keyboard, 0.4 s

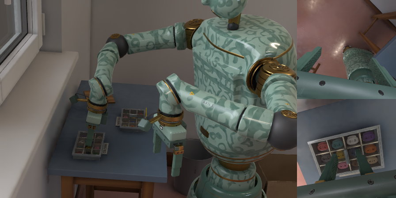R -150 829 1402, -17 99 0, 1 0 100, 40. L 98 679 1060, 0 100 1, -39 0 92, 110. Base. Camera 868, 3 42 91, 100 -7 0

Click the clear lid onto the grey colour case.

R> r16 w1 z20
